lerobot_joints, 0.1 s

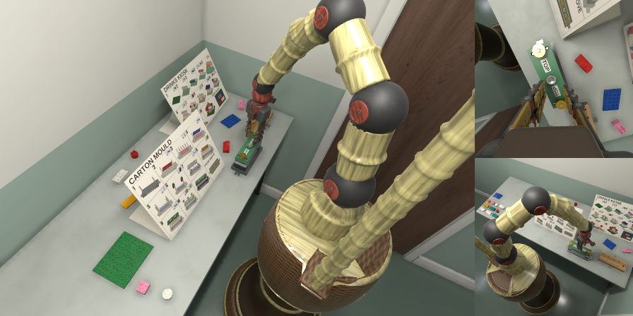R joints 31 11 41 98 -1 29 -111, 453 -256 138, 0 -1 -100, 99 -16 0, 39. Torso joints 299. Base. Camera 79 555 993, 31 -58 -75, -81 -57 11
{"j1.pos": 31.1, "j2.pos": 11.4, "j3.pos": 40.5, "j4.pos": 98.1, "j5.pos": -0.6, "j6.pos": 29.4, "j7.pos": -111.2, "grip.pos": 30, "t1.pos": 299.4, "forward.pos": 0.0, "left.pos": 0.0, "turn_left.pos": 0.0}

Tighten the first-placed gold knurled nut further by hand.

{"j1.pos": 28.7, "j2.pos": 9.6, "j3.pos": 41.3, "j4.pos": 100.4, "j5.pos": 0.1, "j6.pos": 28.5, "j7.pos": -118.2, "grip.pos": 30, "t1.pos": 299.4, "forward.pos": -0.1, "left.pos": -0.3, "turn_left.pos": 0.0}
